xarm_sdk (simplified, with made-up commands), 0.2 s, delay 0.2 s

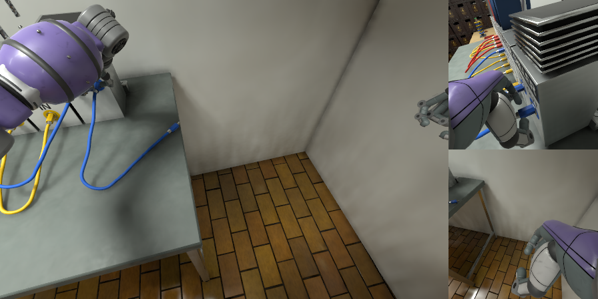R 425 -403 191, -26 42 -87, 96 17 -20, 16, tips 17 25 107, 17 68 108, 6 43 74, -10 40 66. L 644 355 138, 36 7 -93, 20 -98 0, 16, tips 16 -26 106, 17 -70 108, 6 -44 68, -10 -41 61. Base. Head 0 52. Camera 144 0 499, 62 0 -79, 0 -100 0
right.set_servo_cartesian([425.2, -402.8, 190.9, -166.9, -26.4, 94.3])
right.set_gripper_position(137)
right.move_thumb(17.4, 25.5, 106.5)
right.move_index(17.1, 68.5, 107.7)
right.move_middle(6.3, 43.5, 74.2)
right.move_ring(-10.0, 40.1, 65.9)
left.set_servo_cartesian([644.0, 355.2, 137.5, 180.0, -21.4, 11.7])
left.set_gripper_position(140)
left.move_thumb(16.4, -26.2, 106.0)
left.move_index(16.9, -70.1, 107.6)
left.move_middle(6.3, -44.0, 67.9)
left.move_ring(-10.0, -40.8, 61.1)
base.move(0.0, 0.0, 0.0)
head.move(0.0, 51.9)

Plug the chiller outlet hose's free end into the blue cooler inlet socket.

right.set_servo_cartesian([425.1, -402.9, 191.1, -166.9, -26.4, 94.3])
right.set_gripper_position(136)
right.move_thumb(17.5, 25.6, 106.5)
right.move_index(16.9, 68.7, 107.7)
right.move_middle(6.3, 43.9, 73.7)
right.move_ring(-10.0, 40.0, 65.9)
left.set_servo_cartesian([598.7, 309.3, 187.1, 179.7, -23.6, 3.2])
left.set_gripper_position(142)
left.move_thumb(16.6, -25.2, 106.1)
left.move_index(17.0, -69.0, 107.2)
left.move_middle(6.3, -44.0, 73.3)
left.move_ring(-10.0, -40.2, 66.0)
base.move(0.2, 0.0, 0.0)
head.move(0.1, 51.9)
